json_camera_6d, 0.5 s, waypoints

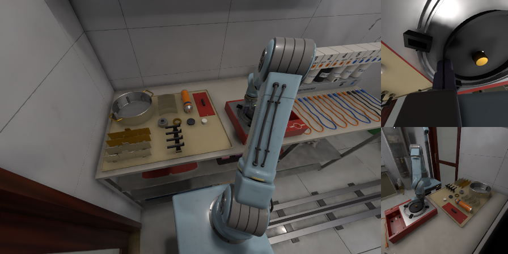R 315 -88 799, 1 64 77, 100 4 -5, 1. Base. Head -12 51. Camera 648, 0 -64 -77
{"arm": {"position": [0.315, -0.088, 0.799], "rotation": [0.065, -0.770, 0.635, 0.998, 0.042, -0.051], "gripper": 0.001}, "base": [0.000, 0.000, 0.000], "head": [-0.208, 0.882]}

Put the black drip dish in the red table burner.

{"arm": {"position": [0.316, -0.087, 0.800], "rotation": [0.066, -0.770, 0.634, 0.998, 0.042, -0.052], "gripper": 0.016}, "base": [0.000, 0.000, 0.000], "head": [-0.208, 0.882]}
